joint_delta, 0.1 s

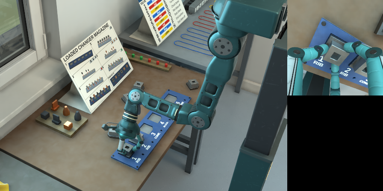R joints -4 0 95 40 -91 96, 379 94 38, 0 0 -100, 0 -100 0, 38, tips 0 -24 150, 25 15 152, -25 15 151. Torso joints 737. Base. Camera -181 1100 1264, 34 -69 -63, -88 -48 5

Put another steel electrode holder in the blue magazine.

R501498498500503496485t500515493i475486487m525486487
